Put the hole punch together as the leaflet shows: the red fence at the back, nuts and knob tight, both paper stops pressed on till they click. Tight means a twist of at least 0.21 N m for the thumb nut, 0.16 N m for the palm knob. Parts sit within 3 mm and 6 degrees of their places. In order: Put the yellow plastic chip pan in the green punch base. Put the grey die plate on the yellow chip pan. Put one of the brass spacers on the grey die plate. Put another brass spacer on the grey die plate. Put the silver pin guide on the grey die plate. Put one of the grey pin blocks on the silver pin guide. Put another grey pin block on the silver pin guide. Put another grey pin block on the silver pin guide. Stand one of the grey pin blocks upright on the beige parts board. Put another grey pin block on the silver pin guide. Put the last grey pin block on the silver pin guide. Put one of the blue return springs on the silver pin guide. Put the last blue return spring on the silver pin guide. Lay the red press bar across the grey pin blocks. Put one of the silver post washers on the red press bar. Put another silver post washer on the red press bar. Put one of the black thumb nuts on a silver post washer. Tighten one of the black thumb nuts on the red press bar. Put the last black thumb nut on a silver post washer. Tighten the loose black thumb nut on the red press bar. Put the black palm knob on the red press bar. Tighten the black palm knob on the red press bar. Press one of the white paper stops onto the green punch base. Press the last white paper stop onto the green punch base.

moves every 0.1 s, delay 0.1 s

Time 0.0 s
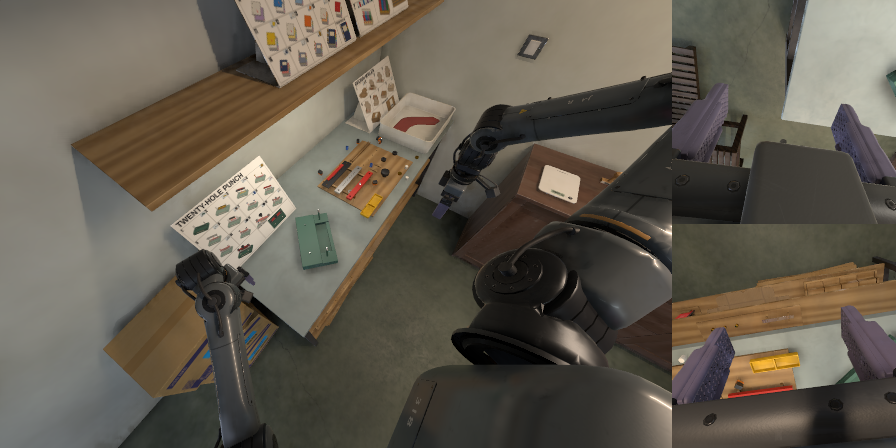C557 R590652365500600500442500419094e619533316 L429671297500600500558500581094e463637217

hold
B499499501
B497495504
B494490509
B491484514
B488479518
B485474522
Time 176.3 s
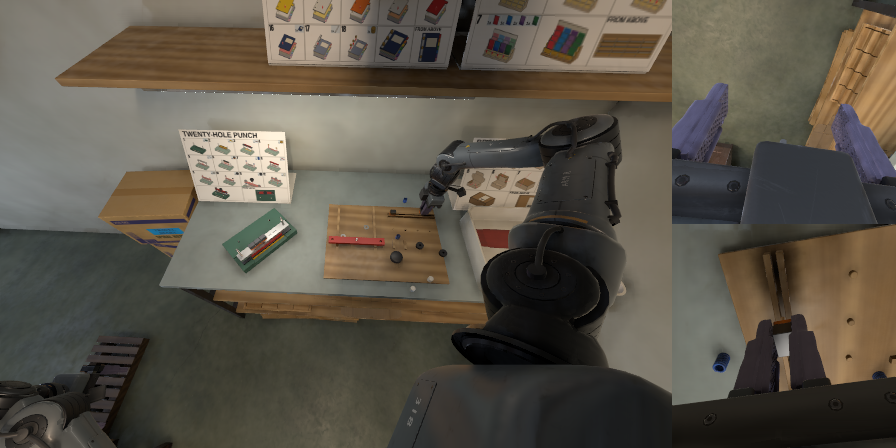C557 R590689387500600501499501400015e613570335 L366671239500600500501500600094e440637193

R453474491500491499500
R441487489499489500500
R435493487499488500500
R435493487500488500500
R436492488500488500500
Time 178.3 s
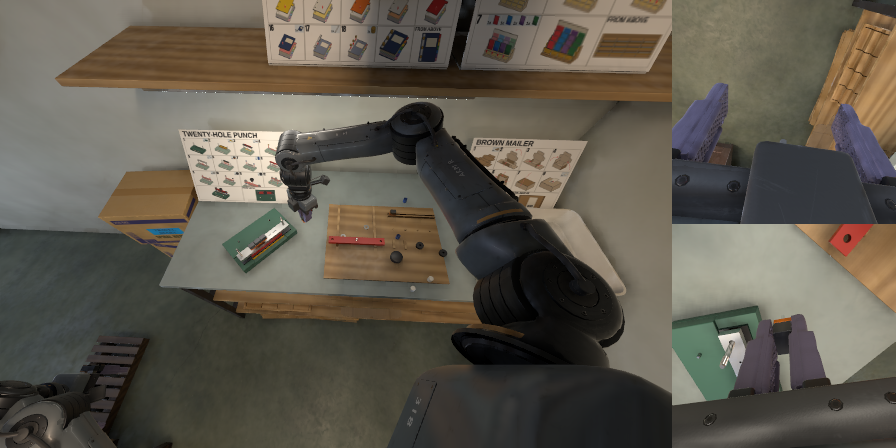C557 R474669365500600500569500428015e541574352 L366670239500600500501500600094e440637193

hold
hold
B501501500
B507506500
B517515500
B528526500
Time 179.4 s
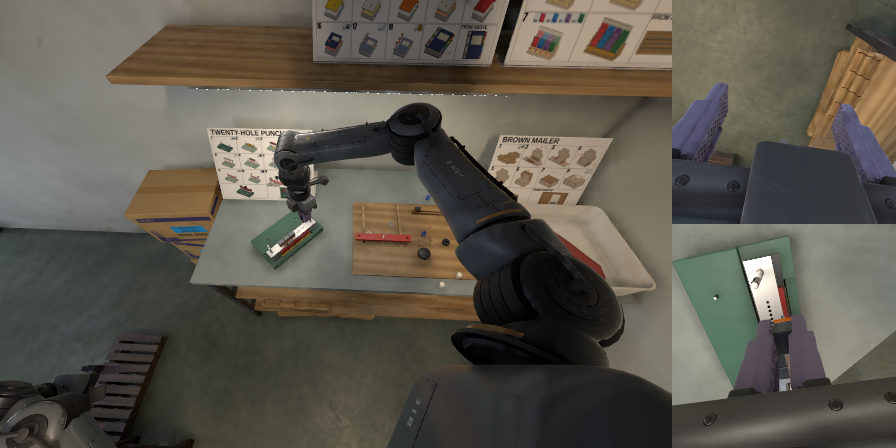C557 R473670365500600500570500428015e541575352 L366670239500600500501500600094e440637193

B516515500
hold
hold
hold
hold
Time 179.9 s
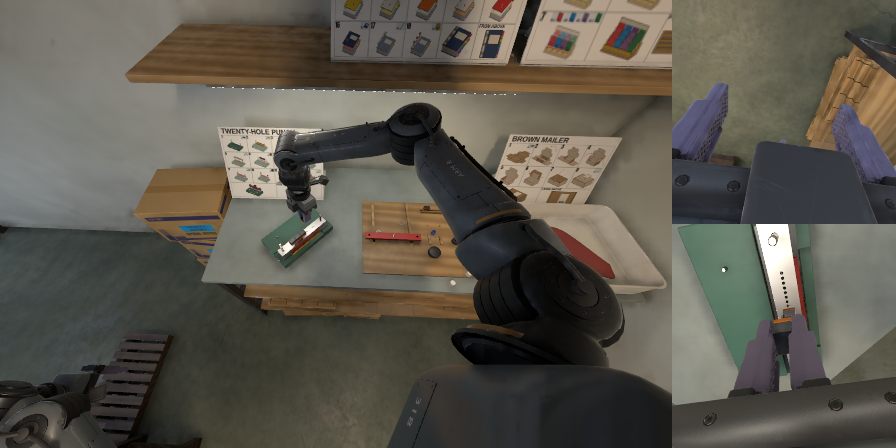C557 R474670365500600500569500428015e541574352 L366671239500600500501500600094e440637193

hold
hold
hold
R501507499
R501515497
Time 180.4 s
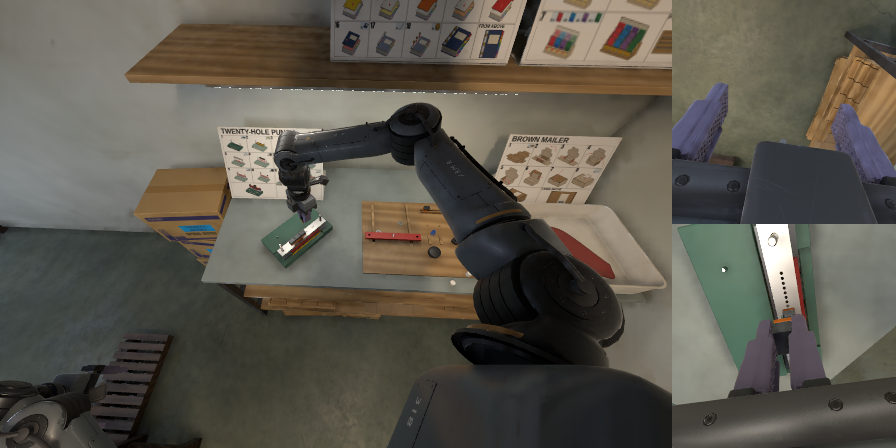C557 R474671365500600500569500428015e541575352 L366671239500600500501500600094e440637193

R501521497
R500524499
R500520501
R500513500
R500506500
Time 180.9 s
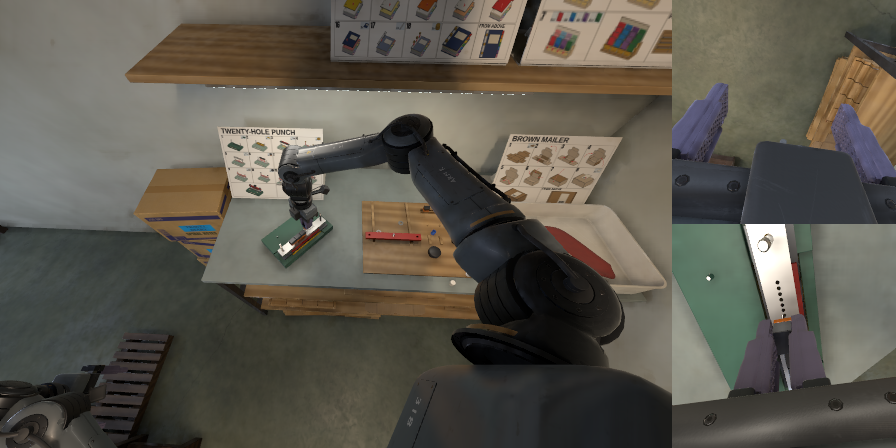C557 R474681364500600500569500428015e539580351 L366671239500600500501500600094e440637193

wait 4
R500499500
hold
hold
hold
R500501500
R500503500
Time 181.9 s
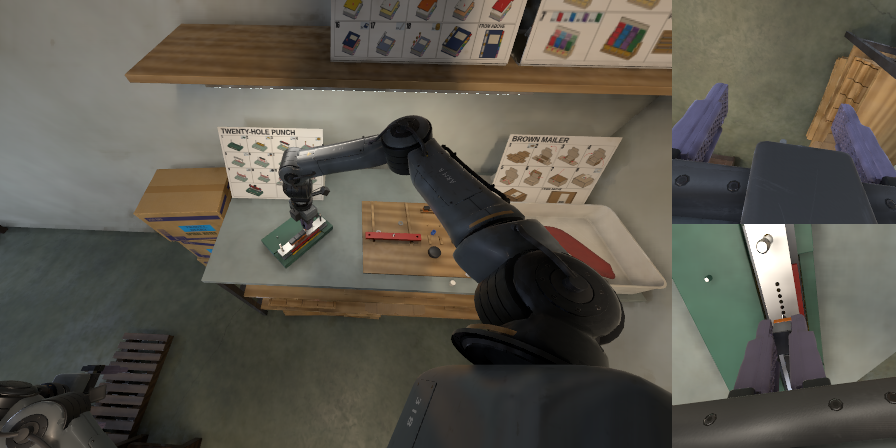C557 R474682365500600500569500428015e539581351 L366671239500600500501500600094e440637193

R500505500499500501500
R500505500
R500505501
R499505500499500500500
R499506499
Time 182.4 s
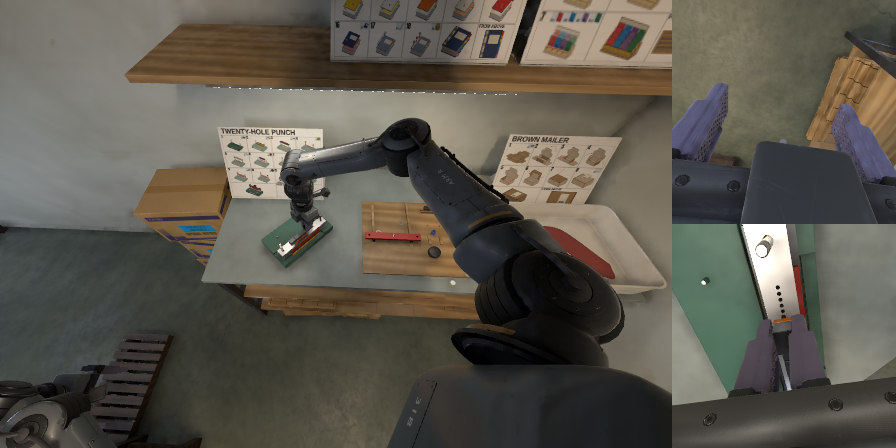C557 R474684365499600499570500428015e539582350 L366671239500600500501500600094e440637193

R500506500
R500505500
R500505500
R500505500
R500500500
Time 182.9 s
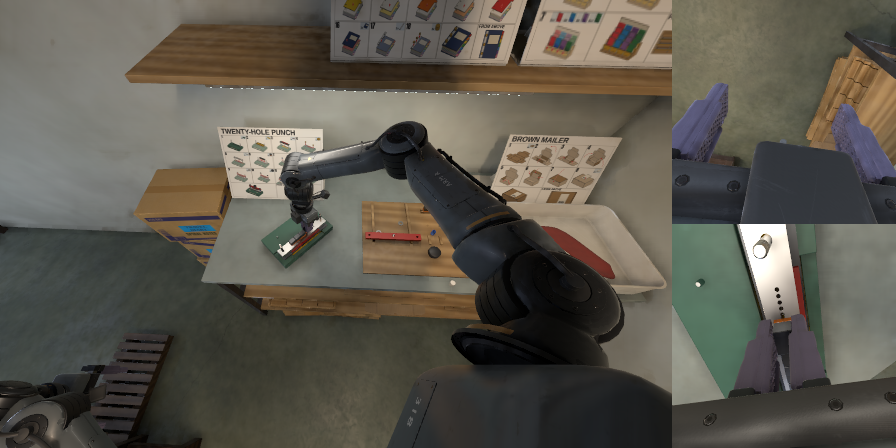C557 R474686365499600498569499428015e538583350 L366671239500600500501500600094e440637193

hold
hold
hold
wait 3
R500500501500500501500
hold
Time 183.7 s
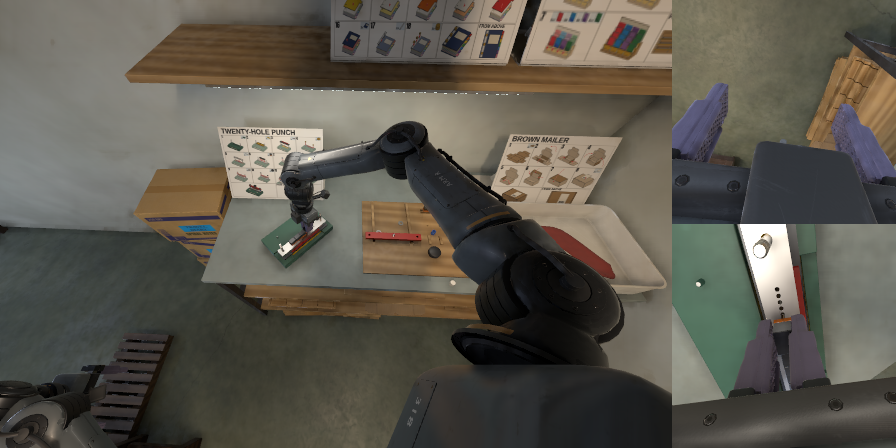C557 R474686365498600498569500428015e538583350 L366671239500600500501500600094e440637193

R500501500
R499501499
hold
hold
R500500499
R501500499
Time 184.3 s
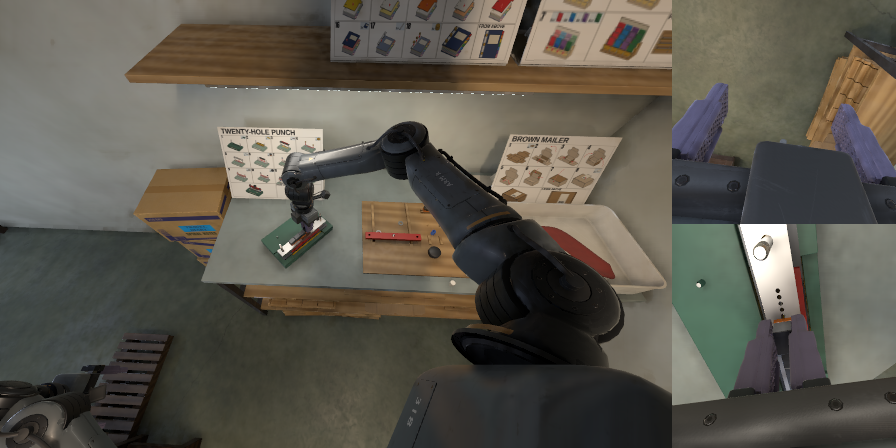C557 R474687365498600499569500428015e539583350 L366671239500600500501500600094e440637193

R501500500
R500500501499500500500
R500500502
R499500501
hold
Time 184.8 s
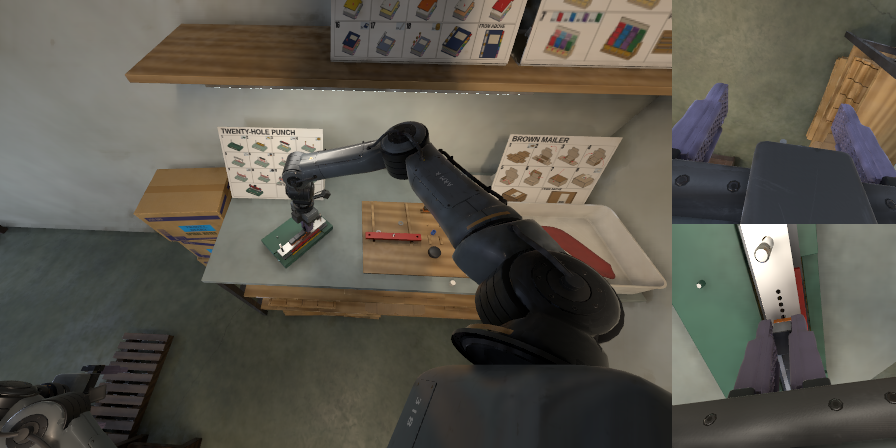C557 R474687365498600498570499428015e538584350 L366671239500600500501500600094e440637193

R499500500
R499500500
R499501500
R500502500
hold
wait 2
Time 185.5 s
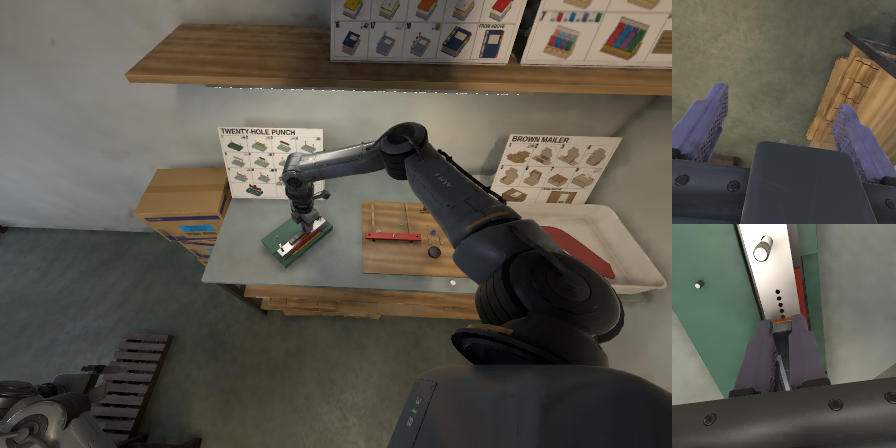C557 R474687365498600498570500428015e538584350 L366671239500600500501500600094e440637193

R500501500
R500502500
R500504500
R500504500
R500503500
R500503500
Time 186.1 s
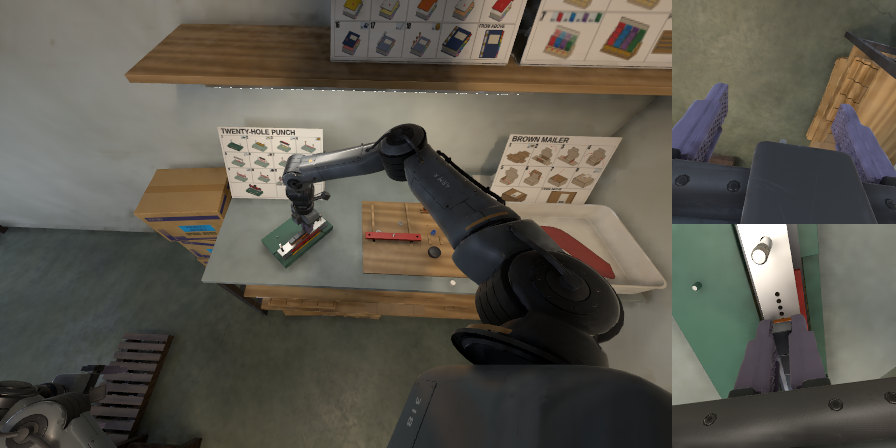C557 R474689365498600498570500428015e538585350 L366671239500600500501500600094e440637193

R500503500
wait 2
R500505500
R500506500500500500515
R500506500501500500511
hold
R500506499500500500500
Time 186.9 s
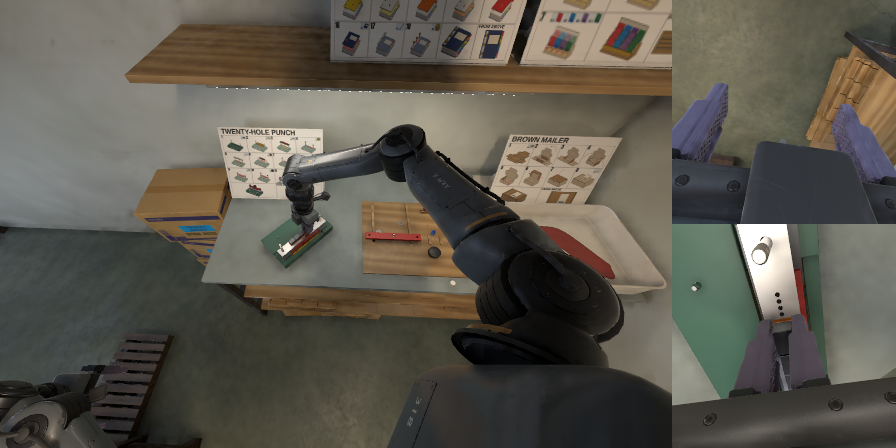C557 R474690365499600498569500428026e537586350 L366671239500600500501500600094e440637193

R499498500
R500487500
R501475500500500500504
R504464502500501500500
R512460504500502500500
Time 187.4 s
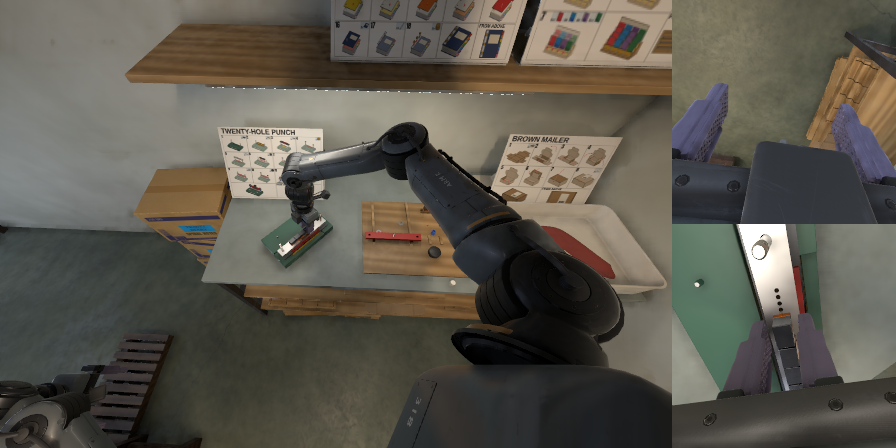C557 R474683365499600498569500428026e541581351 L366671239500600500501500600094e440637193

R533473508500506500500
R554490513500510499500
R564499515499512499500e556493504
R564500515499512500500
R563501515500512500500
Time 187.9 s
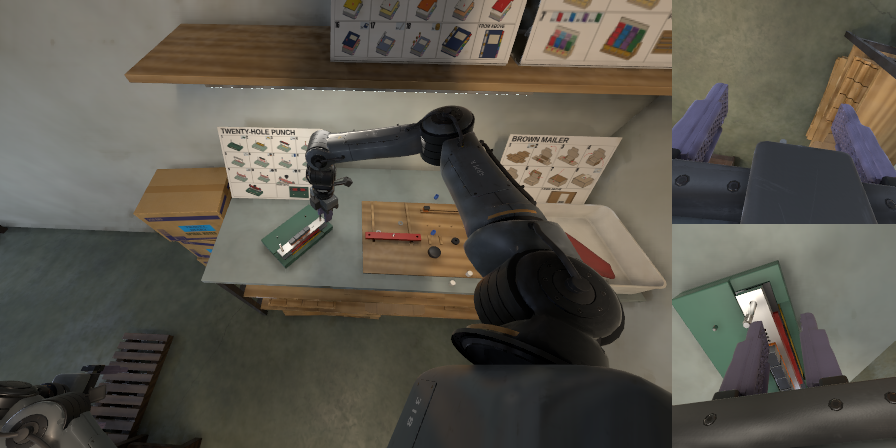C557 R498673371498600498557500418030e568576354 L366671239500600500501500600094e440637193

R563504515500512499500
R563505515500512499500
R562506516500511500500
R563506516500511500500
R563506515500512499500
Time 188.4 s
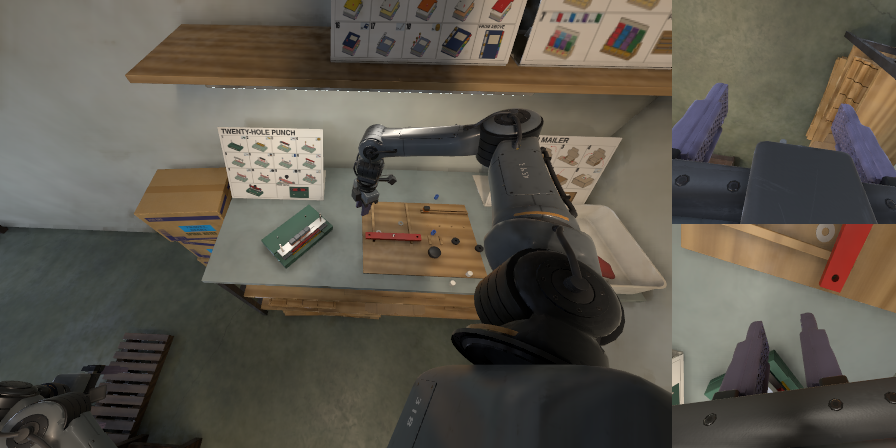C557 R533676379498600499538500407030e595575347 L366671239500600500501500600094e440637193

R562505515500512499500
R562506515500512500500
R563506516500512500500
R563506516500512499500
R561506515501511500500e520500485
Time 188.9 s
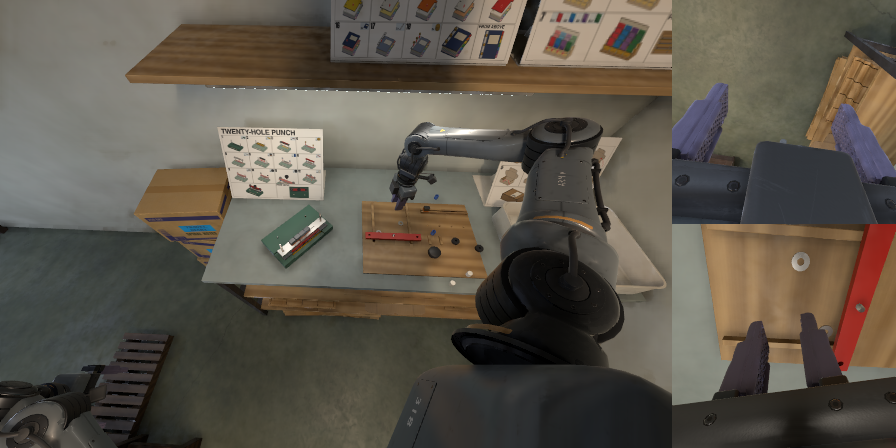C557 R568679387499600499515499401030e610573337 L366671239500600500501500600094e440637193

R560506514501511500500e517501487
R554505513500510500500e510499491
R544503511500508499500e505499496
R530502508501506499500
R519502505501504500500
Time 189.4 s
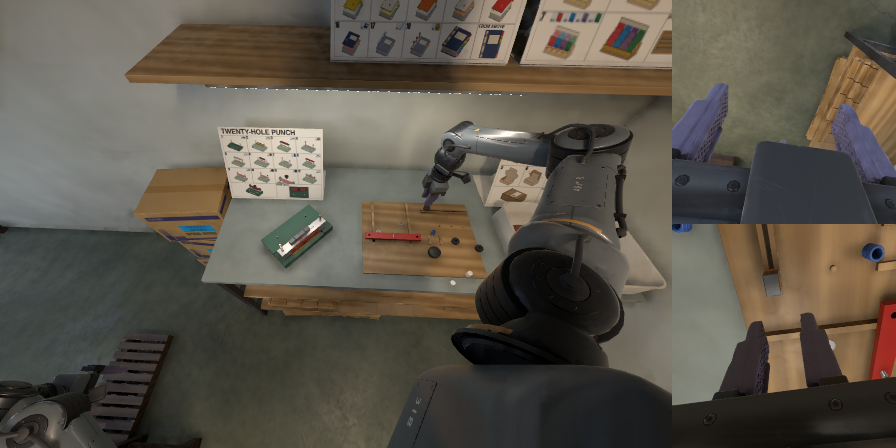C557 R596681394499600500497500400030e616573333 L366671239500600500501500600094e440637193

R509501502500502500500
hold
hold
R500500500
R500502500
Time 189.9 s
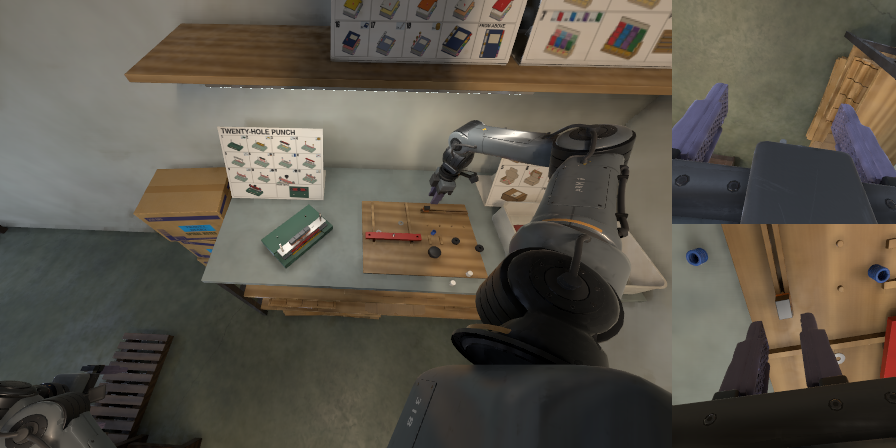C557 R600681394499600500494500400030e616573333 L366670239500600500501500600094e440637193

R500508500500498500500
R500516500500496500500
R500523500500496499500
R500527500500497499500
R500525500
